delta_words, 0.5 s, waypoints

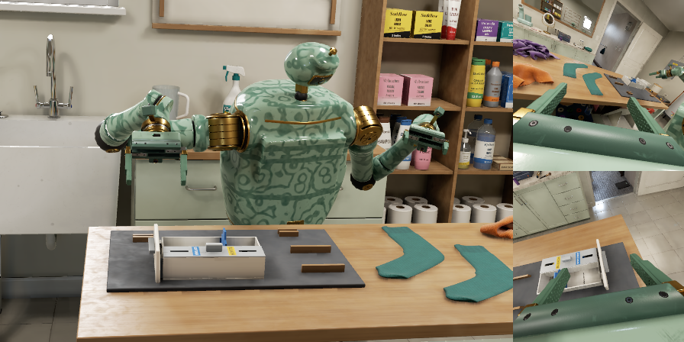R -202 454 1604, 12 63 -77, -99 0 -15, 110. L 541 473 2198, -21 7 -97, -96 -19 20, 110. Base. Camera 652, 1 26 97, 100 -5 0

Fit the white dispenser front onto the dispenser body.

done
